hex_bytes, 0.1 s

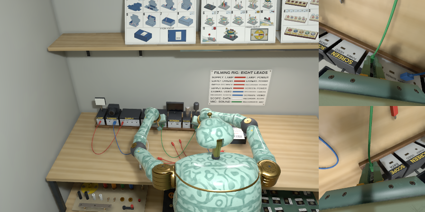R 199 1201 1470, -23 84 48, -94 -32 11, 10. L -31 1194 1507, 30 82 48, -95 29 11, 10. Base. Camera 1262, -3 57 82, 100 4 0

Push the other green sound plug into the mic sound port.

800800800800800800FFF800800800800800800FFF800800800
